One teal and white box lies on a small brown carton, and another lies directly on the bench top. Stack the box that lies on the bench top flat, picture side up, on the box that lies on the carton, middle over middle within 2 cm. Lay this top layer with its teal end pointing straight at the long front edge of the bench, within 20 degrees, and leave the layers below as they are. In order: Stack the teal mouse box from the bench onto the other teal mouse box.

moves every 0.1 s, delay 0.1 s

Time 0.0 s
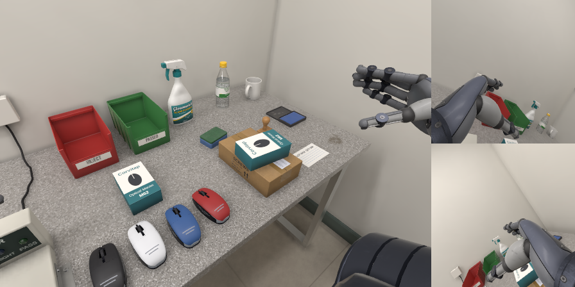C537 R563542342406511531526464590096t515488623i521606624m504606625r487607622l472604602e600615263 L402567319552512584576539448096t515512623i521394624m504394625r487393622l472396602e407625207

hold
Rt500499499i500502499
Rt500492497i500509496m500505498r500503499
Rt499485492i500515492m500510494r500508495l499505497
Rt501480487i500520486m500518487r500517489l499511492
Rt501484487i500518486m500518486r500518487l498517485
Rt500490491r500511491l499513488
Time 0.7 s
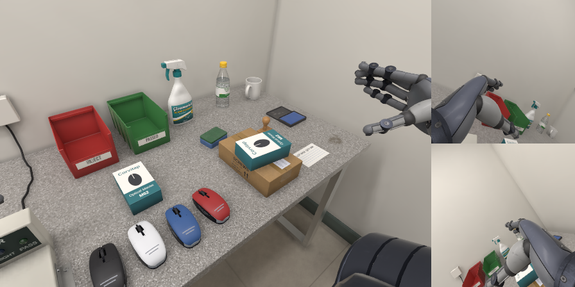C537 R563542342406511531526464590096t515473616i521619618m504617619r487616616l471610599e600615263 L402567319552512584576539448096t515512623i521394624m504394625r487393622l472396602e407625207

Ri500505495m500506495r500507494
Ri500502498r500505496l499504495
Rt500500499l499503496
R498500506502500499500
R496500515504500497500
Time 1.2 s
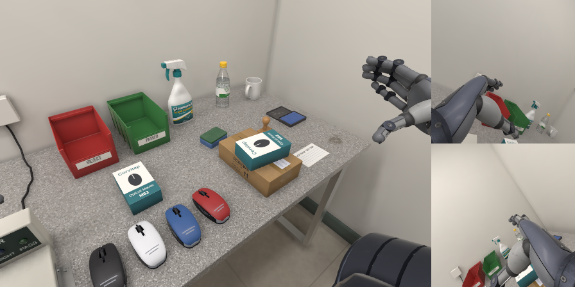C537 R563542342406511531526464590096t515463606i521630607m504630608r487631605l470623586e600615263 L402567319552512584576539448096t515512623i521394624m504394625r487393622l472396602e407625207

R488503526508499493500
R479507536513499488500
R467512538517499485500
R456517533520498482500
R450521523523496480500e491505522
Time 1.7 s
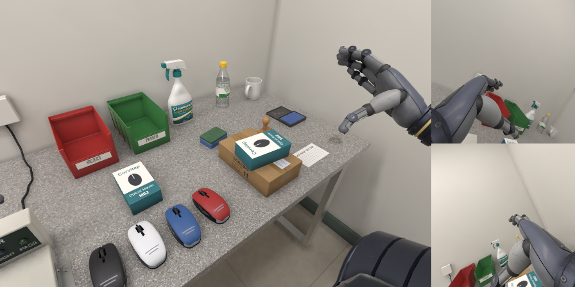C537 R556544354407519532518448583096t515464606i521630607m504630608r487631604l470623586e599616275 L402567319552512584576539448096t515512623i521394624m504394625r487393622l472396602e407625207

R448523514524495478500
R448524506523494478500
R449523501523492478500
R451523498522491478500
R452523496521490477500
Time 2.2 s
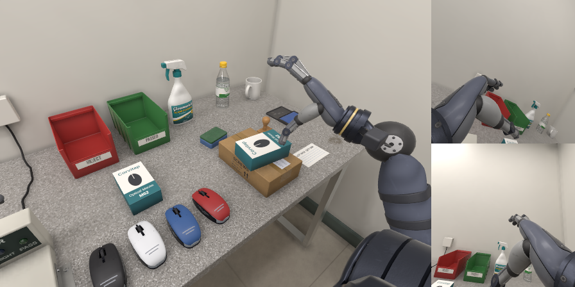C537 R527558364416541536481416551096t515464606i521630607m504630608r487631604l470623586e595618286 L402567319552512584576539448096t515512623i521394624m504394625r487393622l472396602e407625207

R452523495521488477500
R453523495520487477500t500501501i500498502m500500501r500499501l501500500
R453523495519486477500t500508508i500489509m500491508r500490508l502491509
R452523495518484477500t500512510i500486511m500488510r500487510l502490510
R451523495516483478500t500511508i500492505m500488509r500488509l501495505
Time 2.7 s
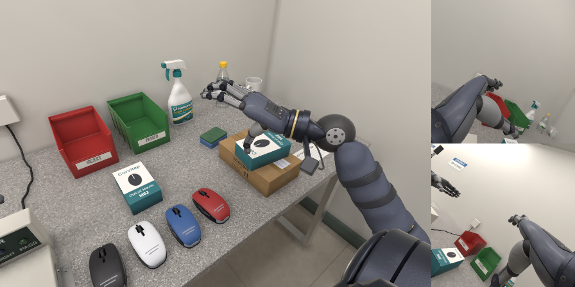C537 R502571362429560538439421510096t515466609i521627611m504628611r487628607l471620589e596611301 L402567319552512584576539448096t515512623i521394624m504394625r487393622l472396602e407625207

R452523496515484479500t500508505i500494504m500494504r500495504l500498501
R455523496514484480500t500502502i500497501m500500499r500497502
R458522496512485482500t500501500i500493504m500499500e470483542
R458522497510485483500t500497498i500499501m500498502e452505536
R453525497509483483500t500500499i500501500m500498502e440512533
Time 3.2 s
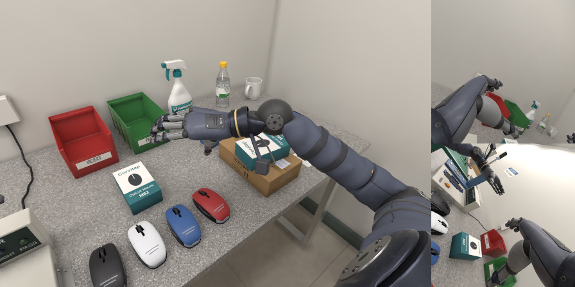C537 R478584360445574537417453471096t515478618i521614619m504618618r487616616l473610598e590594325 L402567319552512585576539448096t515512623i521394624m504394625r487393622l472396602e407625207

R448530497509482482500t500505502i500499500m500499500e435507530
R450533498508484484500t500514505i500493502m500496500e440505522
R456533499506488488500t500500501i500501499m501500500
R469529501504493493500m500501501
R482523503m500502500
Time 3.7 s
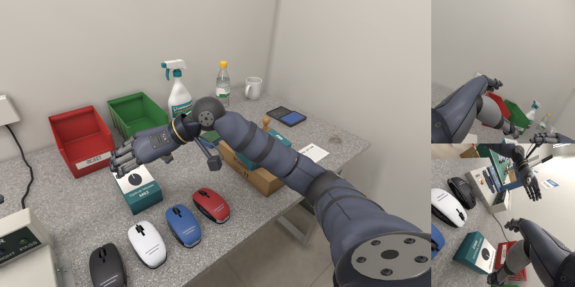C537 R454601359458584535420484443096t515485620i521610620m504614620r487616616l473610598e559598339 L402567319552512585576539448096t515512623i521394624m504394625r487393622l472396602e407625207

R492514503
hold
Rt500500499
hold
R500500500
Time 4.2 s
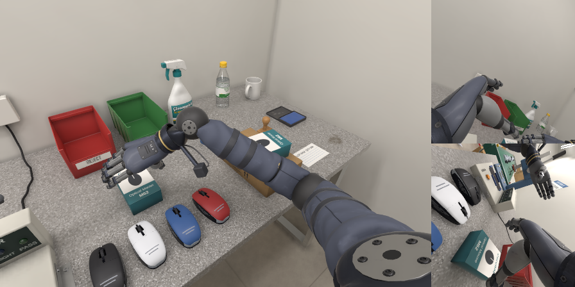C537 R449607360459584536421486441096t515479618i521615618m504616620r487616616l473610598e554600338 L402567319552512584576539448096t515512623i521394624m504394625r487393622l472396602e407625207

R498506503
R495513506
R493523509
R493531510l499503497
R495532508
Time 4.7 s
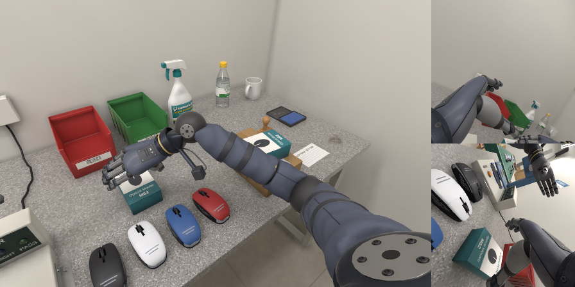C537 R447611362459584536421486441096t515479618i521615618m504616620r487616616l473610598e553602337 L402567319552512584576539448096t515512623i521394624m504394625r487393622l472396602e407625207

R497526504500500500500t500501502i500500501m500497502r500498501l499497502
R498520502t500504503i500497502m500495503r500496503
R499516501i500496503m500495503r500496503
R499510501t500504502m500499501r500496503
Rt500506502i500498501m500499500
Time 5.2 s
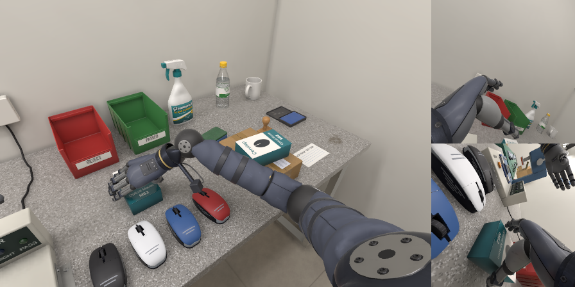C537 R445626365459584536421486441096t515482620i521612620m504611623r487613619l472604602e552607334 L402567319552512584576539448096t515512623i521394624m504394625r487393622l472396602e407625207

Rt500501500i500497501m500499500
Rt500503500i500497501
Rt500507502i500495502m500497501r500496501l499500500
R501501501t500499500i500500501m500499501r500497501
R501502503t500500501i500498502m500496502r500495501l500499501
Ri500496502m500496502r500496501l500495503
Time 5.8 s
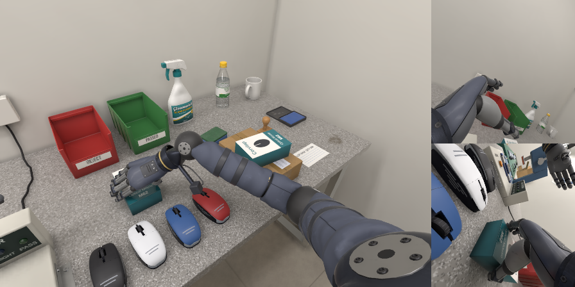C537 R445627365459584536421486441096t515489622i521607623m504609623r488608621l472603603e552607334 L402567319552512584576539448096t515512623i521394624m504394625r487393622l472396602e407625207

Rt500502501i500499500m500496501r500494500l500496502
Rt500498499m500495500r500495500
Rm500495500r500495500l500498501
Rm500495500r500495500 L500500500
Rm500495500r500495500l500498501
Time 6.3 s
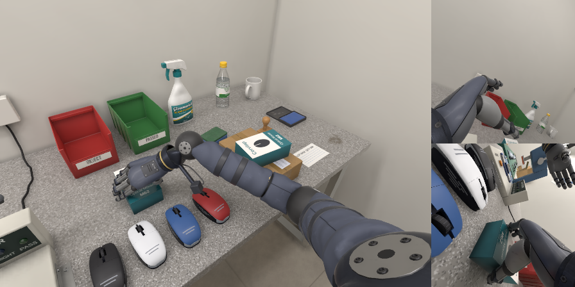C537 R445627366459584536421486441096t515484621i521606624m504601625r488600622l472598606e552607334 L402567319552512584576539448096t515512623i521394624m504394625r487393622l472396602e407625207

Rm500495500r500495500l500497501
Rm500495500r500495500l500496502
Rm500495500r500499500
Rm500495500l500492502
Rm500499500l501492501
